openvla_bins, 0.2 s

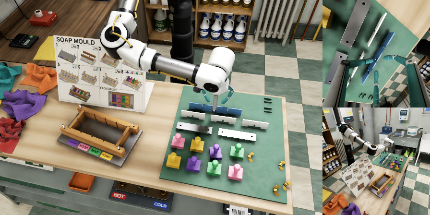R 224 -12 1105, 12 45 88, 22 -88 42, 44, tips 0 -18 199, 29 17 200, -29 17 200. Base. Camera 914, -6 -64 -76

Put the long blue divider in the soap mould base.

128 132 133 128 128 128 63 128 128 128 128 128 128 128 128 128 128 128 128
